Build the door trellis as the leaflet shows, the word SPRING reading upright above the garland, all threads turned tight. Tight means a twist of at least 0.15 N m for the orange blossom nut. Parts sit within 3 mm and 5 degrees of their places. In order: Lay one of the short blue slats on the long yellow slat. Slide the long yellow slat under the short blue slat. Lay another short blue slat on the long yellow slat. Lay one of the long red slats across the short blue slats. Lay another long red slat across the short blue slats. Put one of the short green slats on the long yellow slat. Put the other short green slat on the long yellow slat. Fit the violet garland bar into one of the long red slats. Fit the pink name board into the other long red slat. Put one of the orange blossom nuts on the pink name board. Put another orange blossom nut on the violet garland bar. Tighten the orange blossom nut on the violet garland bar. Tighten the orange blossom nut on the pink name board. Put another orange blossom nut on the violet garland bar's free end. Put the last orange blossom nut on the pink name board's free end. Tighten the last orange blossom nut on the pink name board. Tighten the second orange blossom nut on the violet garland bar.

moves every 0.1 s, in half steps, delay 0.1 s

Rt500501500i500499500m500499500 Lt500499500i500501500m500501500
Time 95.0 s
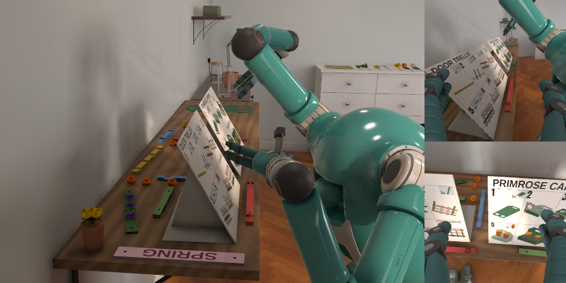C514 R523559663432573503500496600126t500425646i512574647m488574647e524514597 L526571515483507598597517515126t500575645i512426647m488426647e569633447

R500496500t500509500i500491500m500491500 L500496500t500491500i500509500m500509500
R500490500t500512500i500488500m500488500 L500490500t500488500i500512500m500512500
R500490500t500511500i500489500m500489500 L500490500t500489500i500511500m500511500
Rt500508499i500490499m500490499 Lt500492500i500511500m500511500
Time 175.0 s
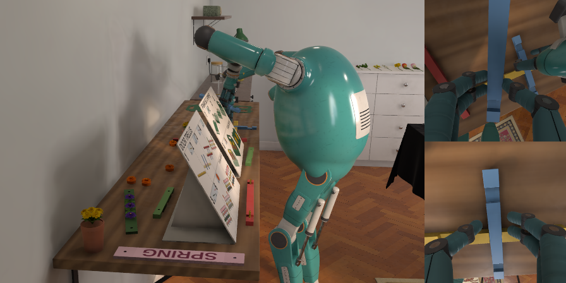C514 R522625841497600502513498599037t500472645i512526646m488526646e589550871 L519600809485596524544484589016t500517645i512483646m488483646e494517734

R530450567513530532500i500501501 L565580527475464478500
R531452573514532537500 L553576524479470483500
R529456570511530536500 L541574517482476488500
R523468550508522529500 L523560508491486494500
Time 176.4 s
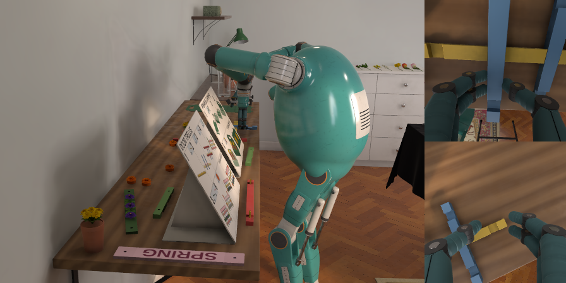C514 R531607864463590523546497589039t500471645i512527647m488527647e618541882 L537626816499600499510501600016t500517645i512483646m488483646e503537758

L499510498
L500510500
L500510500
L500510500
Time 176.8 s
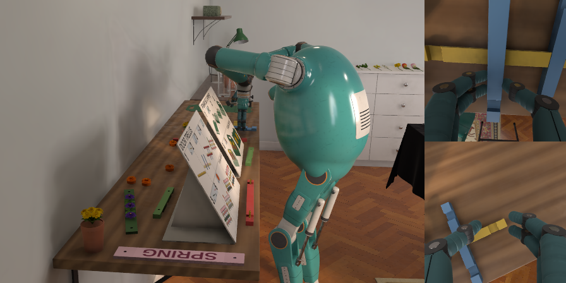C514 R531607864463590523546497589039t500471645i512527647m488527647e618541882 L537628815498600498510502600016t500517645i512483646m488483646e504538758

L500510500
L500510500
L500508500
L500508500
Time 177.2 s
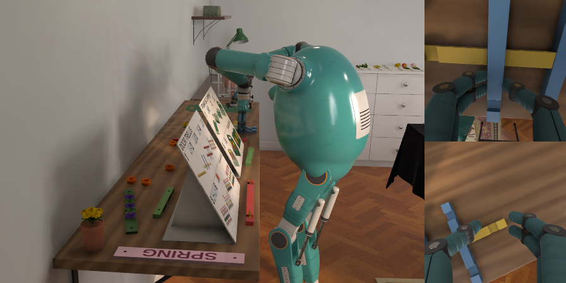C514 R531607864463590523546497589039t500471645i512527647m488527647e618541882 L537631815498600498510503600016t500517645i512483646m488483646e504540759

L500508500
L500508500t500485494i500514495m500514495
hold
hold
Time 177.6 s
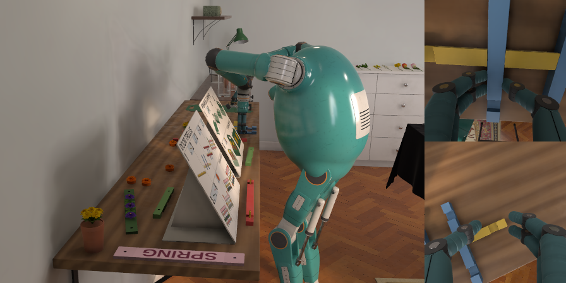C514 R531607864463590523546497589039t500471645i512527647m488527647e618541882 L537632815498600498510502600016t500517645i512483646m488483646e504541759

R516500506502502499500 L500500500t500492497i500507497m500507497
R536500514 Lt500499500i500501500m500501500
R561500521502504496500e552480505 Lt500501500i500499500m500499500
R576500525502506496500 Lt500503500i500498500m500498500
R583500528502508496500 L500500500t500504500i500497500m500497500
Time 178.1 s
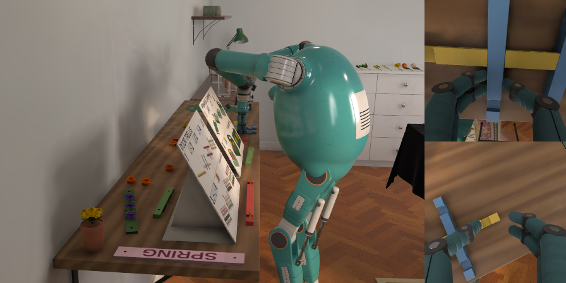C514 R539607866464590525547495588039t500471645i512527647m488527647e625539883 L537632815498600498510502600019t500518645i512482647m488482647e504540759

R582500526502506496500 L500496500t500509500i500492500m500492500
R563500520502504496500 L500478500t500519500i500484500m500484500
R541500513502504496500 L500456497t500520500i500482500m500482500
R521500505 L503434483508500501500t500514500m500486500
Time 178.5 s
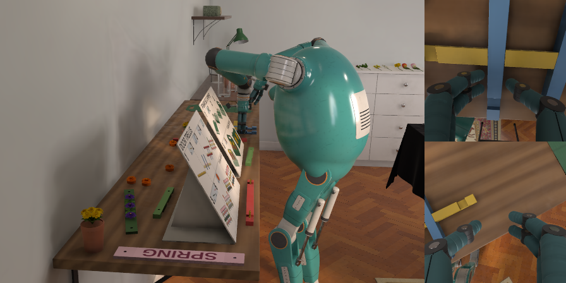C514 R555607872468591528551492585039t500471645i512527647m488527647e640535882 L537630815498600498510502600036t500527645i512474647m488474647e504539759

R507500503 L509416467519500503500
L513408452529500507500e473414433
L516410440535500508500e477414421
L519412436536500506500i500499500
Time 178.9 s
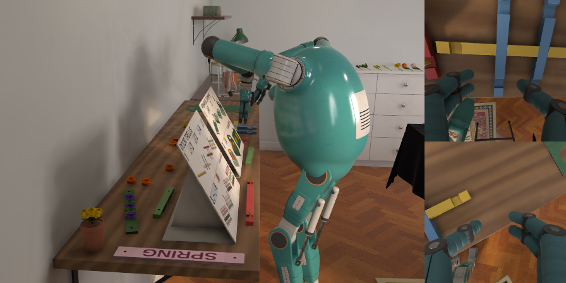C514 R558607872469591529552491585039t500471645i512527647m488527647e643534882 L538613809495599511510489599063t500541645i512461647m488461647e499525749

L519420440533500506500
L514442454525500504500
L508460470517500503500
L502480486508500501500
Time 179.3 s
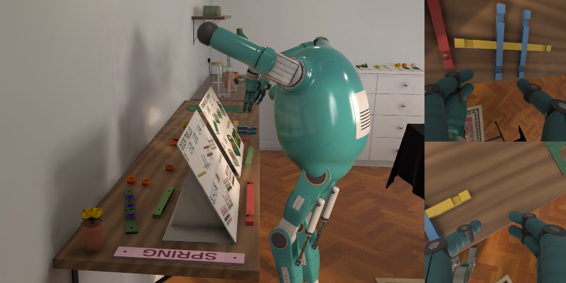C514 R558607872469591529552491585039t500471645i512527647m488527647e642534882 L542596798490593536511465593063t500541645i512461647m488460647e495512732

hold
L500500500
hold
hold
B499501506
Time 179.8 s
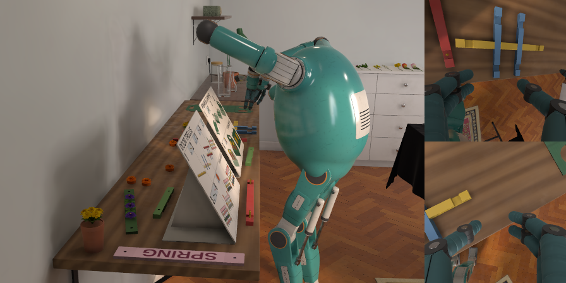C514 R558607872469591529552491585039t500471645i512527647m488527647e642534882 L542593796489591540511461592063t500541645i512460647m488460647e495511729

B498501516
B496502528
B494503539
B492505550
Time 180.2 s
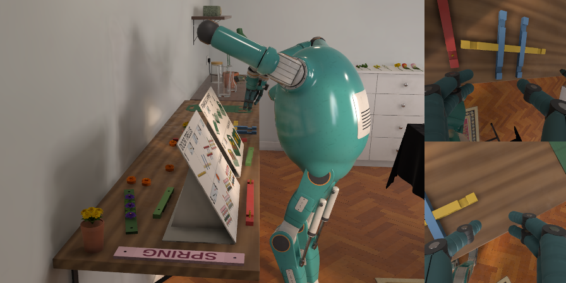C514 R553607869468591527548491587039t500471645i512527647m488527647e637534882 L540593792487591539507462592063t500541645i512460647m488460647e496511723

B491505558
B490505565
B489506571
B489506575
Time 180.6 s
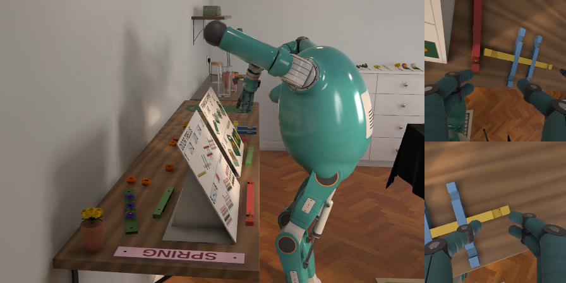C514 R535607854464591521533491594039t500471645i512527647m488527647e615534882 L536593776481591536491462592063t500541645i512460647m488460647e504511701

B489506577
B489506576
B488506576
B489506573
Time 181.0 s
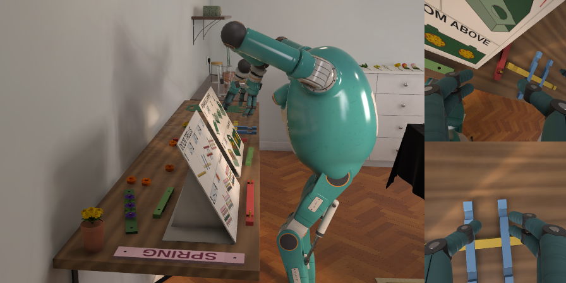C514 R515607830460591512510491599039t500471645i512527647m488527647e587534875 L534593754473591531470461587063t500541645i512460647m488460647e520511674

B490505567
B491505559
B492504552
B494504543
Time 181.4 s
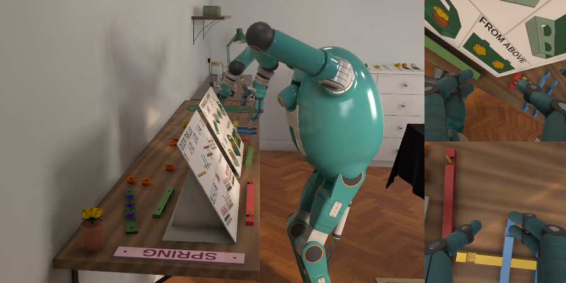C514 R503607805458591504489491599039t500471645i512527647m488527647e564534864 L537593734467591525453461579063t500541645i512460647m488460647e540511653

B495503532
B497502521
B499501510
hold
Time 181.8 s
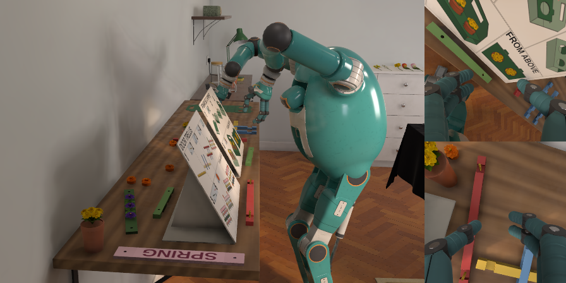C514 R499607791458591500479491597039t500471645i512527647m488527647e553534856 L540593725465591521445461574063t500541645i512460647m488460647e552511644

hold
hold
hold
L499502480498502500500
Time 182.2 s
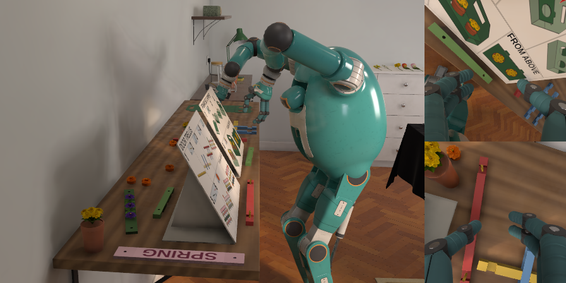C514 R498607790458591499479491597039t500471645i512527647m488527647e552534856 L540593724465591521444462574063t500541645i512460647m488460647e552511644

L495504457494506499500
L493508428492508497500
L492510408490512496500e554502417
L490512397488514496500e564502417
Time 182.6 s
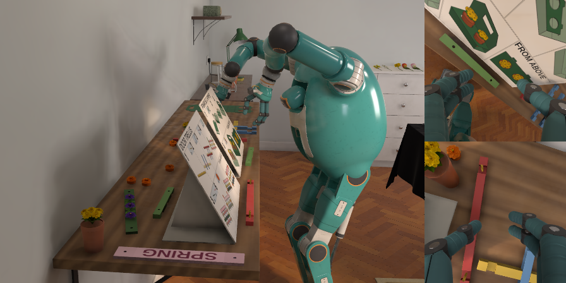C514 R498607791458591499479491597039t500471645i512527647m488527647e552534856 L539594715466592519447465577063t500541645i512460647m488460647e556512635

L489512393486514496500e570508418
L489512393487512494500e573510427
L489510391486514496500e577512433
L489512391486514496500e576512441
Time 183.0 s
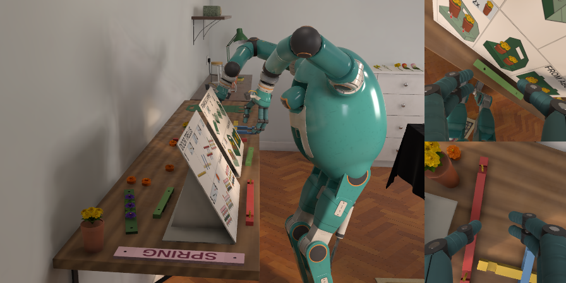C514 R498607790458591499479491597039t500471645i512527647m488527647e552534856 L537597692471595514454474585063t500541645i512460647m488460647e572513617

L489512391487514494500e573512451
L489512391487514494500e569514458
L489512391487516494500e564514466
L489512391489516494500e557512473
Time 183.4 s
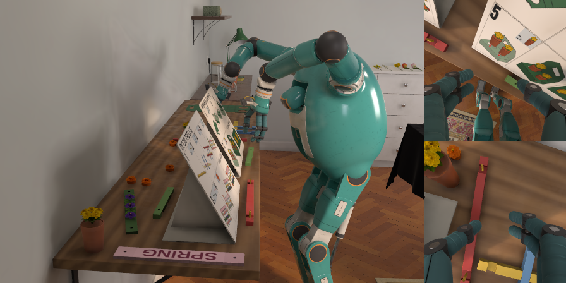C514 R498607790458591499478491597039t500471645i512527647m488527647e552534856 L535599668477597508462484591063t500541645i512460647m488460647e588516606

L489512393489514494500
L489510393487514494500
L489512393487516494500
L489512391489516494500
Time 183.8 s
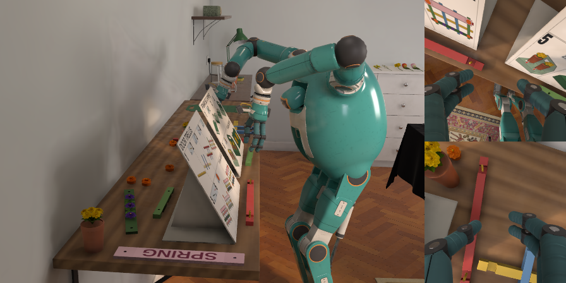C514 R498607790458591499479491597039t500471645i512527647m488527647e552534856 L533602643482598502472493596063t500541645i512460647m488460647e600519601

L489512391489514494500
L487512393489514494500e511502498
L489512393489516492500
L487510391489516492500
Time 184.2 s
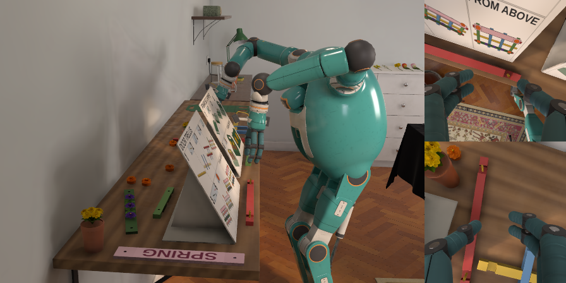C514 R498607790458591499478491597039t500471645i512527647m488527647e552534856 L531605619487599496483501599063t500541645i512460647m488460647e605521599

L489514391489514492500
L489512393489516492500
L489512393489516492500
L489512393489514492500
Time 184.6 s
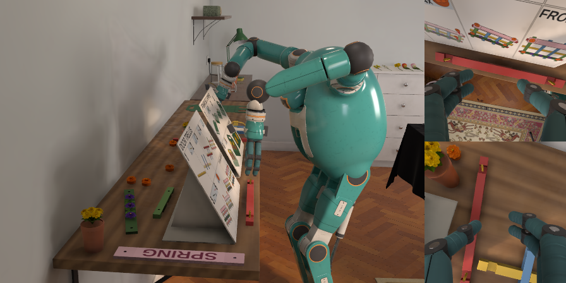C514 R498607790458591499478491597039t500471645i512527647m488527647e552534856 L529607595492599490495509599063t500541645i512460647m488460647e603523599

L490514395489514492500e465508506
L490522409491512492500e460514508
L491528430493510495500e463520506
L496536461496506497500
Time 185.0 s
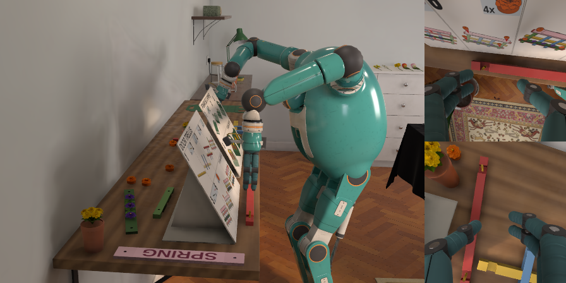C514 R498607790458591499479491597039t500471645i512527647m488527647e552534856 L527611573498599485506516599063t500541645i512460647m488460647e595526600

L501538484
L499524496
L498508500
hold
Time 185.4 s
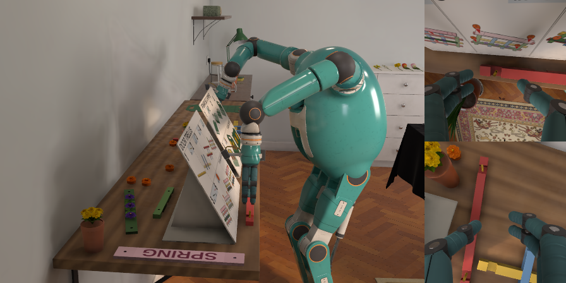C514 R498607790458591499478491597039t500471645i512527647m488527647e552534856 L526618567498599483509517598063t500541645i512460647m488460647e591530600

hold
Lt500491500i500494500m500494500
Lt500484502
Lt500477497
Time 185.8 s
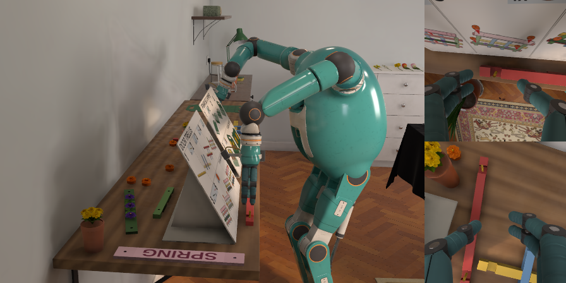C514 R498607790458591499479491597039t500471645i512527647m488527647e552534856 L526618567498599483509517598063t500539645i512459647m488459647e591530600

Lt500471490
Lt500472487
Lt500476488i500499500
Lt500481490
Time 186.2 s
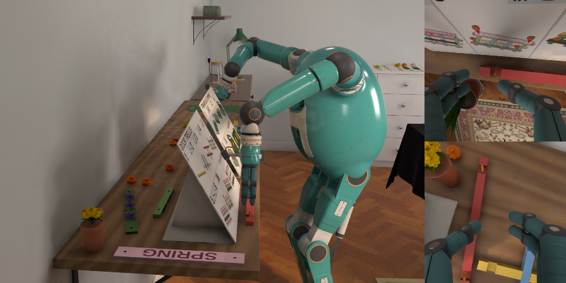C514 R498607790458591499479491597039t500471645i512527647m488527647e552534856 L526618567498599483509517598036t500508638i512455647m488455647e591530600

Lt500484491
Lt500485491
hold
hold
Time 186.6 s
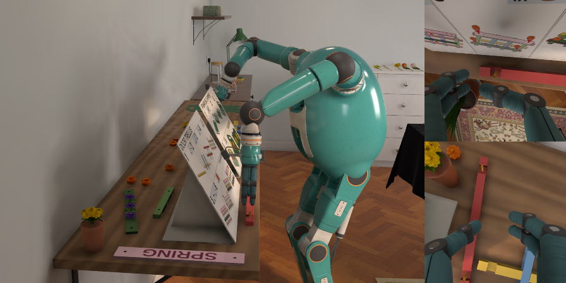C514 R498607790458591499479491597039t500471645i512527647m488527647e552534856 L526618567498599483509517598014t500486626i512454647m488455647e591530600

hold
L503518494t500499498
L508538491t500500496
L508554491498500498500t500501497
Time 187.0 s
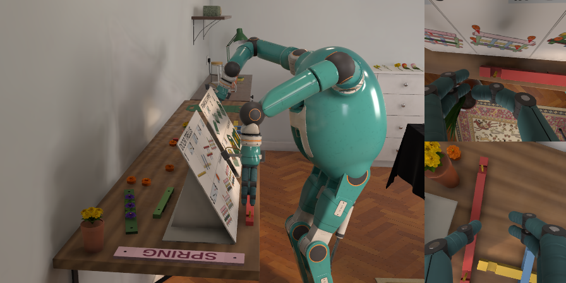C514 R498607790458591499479491597039t500471645i512527647m488527647e552534856 L526619567498599483509517598008t500480622i512454647m488455647e591531600

L505556493t500501497
L502548498t500500497
L502534502t500499496
L501516516t500499496
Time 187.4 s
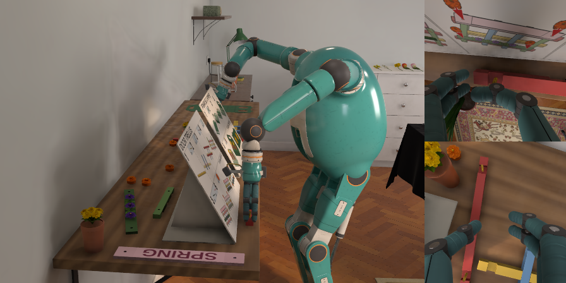C514 R498607790458591499478491597039t500471645i512527647m488527647e552534856 L528631565499598482509518598009t500480618i512454647m488455647e588536600

L503510529t500502498
L504506537t500504499
L506504541t500504499i500504500m500503500
L505502543t500503498i500506500m500504500
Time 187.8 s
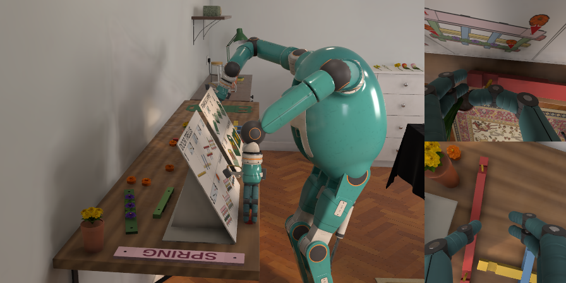C514 R498607790458591499479491597039t500471645i512527647m488527647e552534856 L528633570499598482509518598011t500480612i512452647m488452646e589535600

L504500541502500500500t500501497i500508500m500505501
L504500539t500498497i500508500m500505501
L504500539t500496497
L504502541e497486504
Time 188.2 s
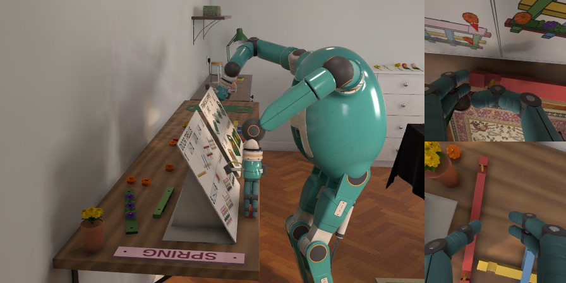C514 R498607790458591499479491597039t500471645i512527647m488527647e552534856 L529633579499598482509518598010t500483609i512455647m488456647e591533600

L504502541
L504502541
L504502539
L504502539
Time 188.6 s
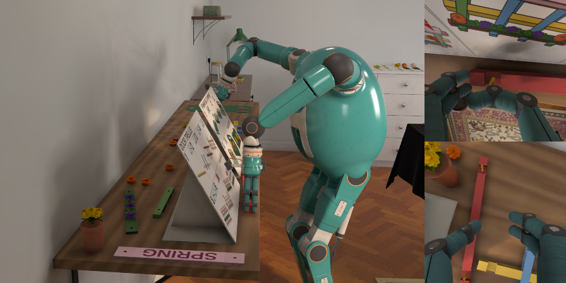C514 R498607790458591499479491597039t500471645i512527647m488527647e552534856 L529633588498598482509518598006t500479607i512455647m488457647e590531600

L504502539t500501505i500498500m500495499
L504500539t500503506i500497500
L504500539t500504507i500496500m500496499
L504500539t500502504m500499500
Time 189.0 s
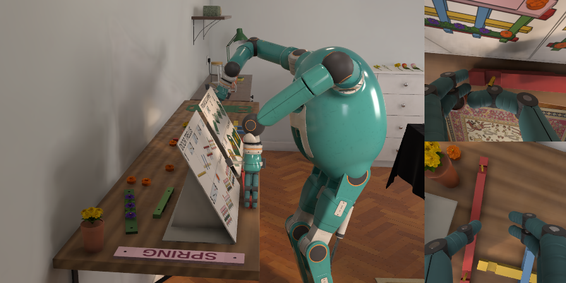C514 R498607790458591499479491597039t500471645i512527647m488527647e552534856 L530633596499598482509518598009t500480611i512454647m488455647e590530601

L504500539t500499502i500499500
L502500537t500497501i500502500
L503498535i500503500
L502484523t500499496i500506500
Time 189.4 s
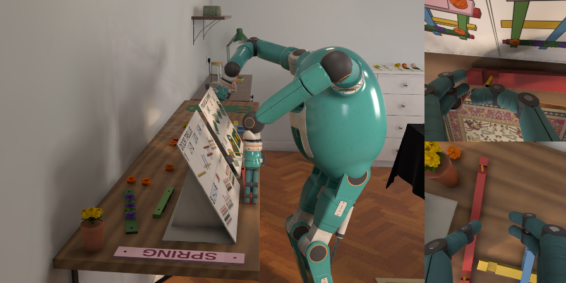C514 R498607790458591499479491597039t500471645i512527647m488527647e552534856 L531633605499598482509518598011t500481615i512451647m488454647e589529601

L501468508t500500496
L500460498t500500497i500502500
L499464496i500499500
L499478496t500500501i500498500
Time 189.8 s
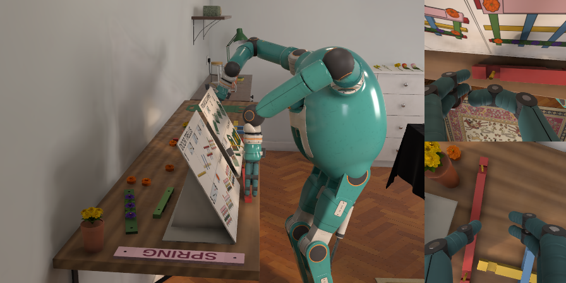C514 R498607790458591499479491597039t500471645i512527647m488527647e552534856 L531627607499598482509518598008t500480611i512456647m488454647e591527601

L500492498
Lt500500502
hold
L500500502t500513516i500518500m500519500
